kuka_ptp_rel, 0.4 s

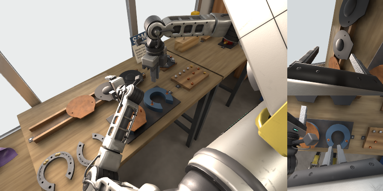R joints 98 21 -89 86 -82 95 -138, 469 -57 167, 0 0 -100, 41 -91 0, 14. L joints 41 18 -50 101 -7 -77 -33, 594 97 97, 88 7 -47, -47 -4 -88, 100. Torso joints 405. Base. Camera 62 246 582, 60 -35 -72, -56 -83 -6

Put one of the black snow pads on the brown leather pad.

L: PTP_REL {A1 -0.16, A2 -0.04, A3 -0.19, A4 -0.89, A5 -0.26, A6 0.92, A7 0.35}
